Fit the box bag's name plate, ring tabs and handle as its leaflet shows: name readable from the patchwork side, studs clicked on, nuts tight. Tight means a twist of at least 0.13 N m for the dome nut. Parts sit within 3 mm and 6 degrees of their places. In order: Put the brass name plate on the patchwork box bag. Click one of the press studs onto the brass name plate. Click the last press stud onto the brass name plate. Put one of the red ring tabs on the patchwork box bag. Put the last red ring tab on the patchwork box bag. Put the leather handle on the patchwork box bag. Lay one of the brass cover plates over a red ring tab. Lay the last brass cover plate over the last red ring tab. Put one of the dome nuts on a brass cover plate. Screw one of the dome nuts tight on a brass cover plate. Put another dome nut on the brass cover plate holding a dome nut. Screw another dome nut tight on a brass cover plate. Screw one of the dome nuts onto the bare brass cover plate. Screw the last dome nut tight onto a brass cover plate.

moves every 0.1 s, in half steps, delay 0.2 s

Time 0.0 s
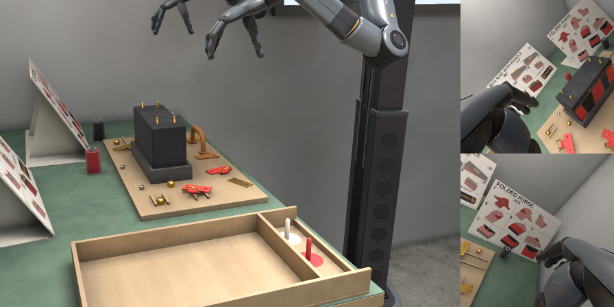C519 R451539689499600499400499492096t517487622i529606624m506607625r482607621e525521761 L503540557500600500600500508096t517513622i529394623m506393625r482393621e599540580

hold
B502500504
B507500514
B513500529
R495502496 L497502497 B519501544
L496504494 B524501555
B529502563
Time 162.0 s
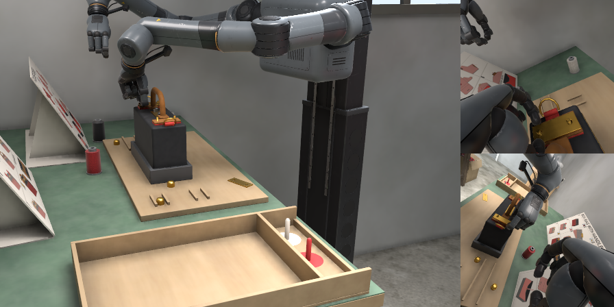C519 R399558659500600500512500401009t517529607i525564609m506544575r487540567e457544734 L435587612516598508553498415010t517473608i525438609m506455563r486457557e524532567

hold
L500500500
hold
hold
hold
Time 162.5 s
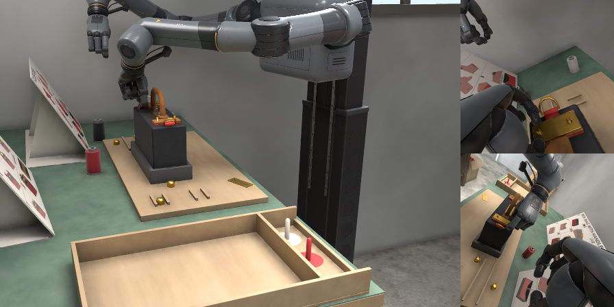C519 R398559659500600500512500401009t517529607i525564609m506544575r487540567e457544734 L435587612516598507553498415010t517473608i525437610m506455563r486457557e524533567

Lt502493497i500507496
Lt501498499i500502499
Lt500501500i500499500
Lt500502500i500498500
Lt500503500i500497500
Lt500503500i501495500m500501503r500501503
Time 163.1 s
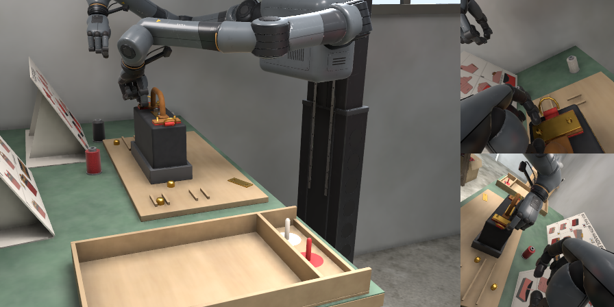C519 R399558659500600500512500401009t517529607i525564609m506544575r487540567e457544734 L435587612516598507553498415010t517473608i525437610m506455563r486457557e524533567

Lt500501500m500502507r500501505
Lm500501508r500501505
L500488500t500502499i500497499m500501507r500501505
L500454500500502500500t500504500i500495500m500499505r500501505
L505420498500508500500t500504500i500496500m500500504r500501504
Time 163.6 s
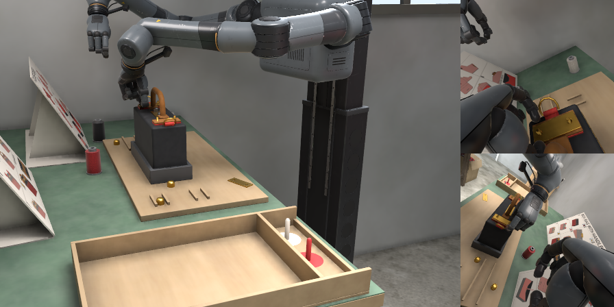C519 R399558659500600500512500401009t517529607i525564609m506544575r487540567e457544734 L435587612516598507553498415015t517476608i526432610m506457569r487458561e524533567

L516400494498518499500i500497500
L536400483497526501500m500500501e510452487
L570430466499532502500e533468456
L599468451500538500500e555494437
L611500440500540500500r500500501e563510434
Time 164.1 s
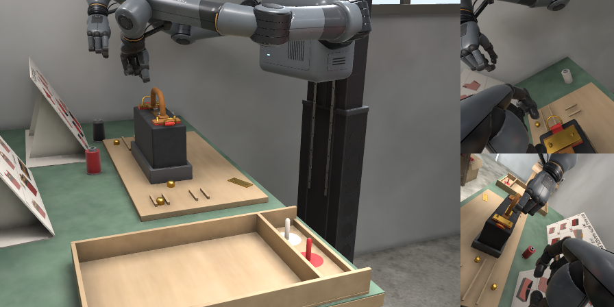C519 R398558659500600500512500401009t517529607i525564609m506544575r487540567e457544734 L439567611516599504542497409021t517480608i526427609m506457575r487459566e525524565

L609524439500542500500e565520439
L600548440500544500500e562526451
L587566443500546500500
L576582444500544500500
L569592444500544500500
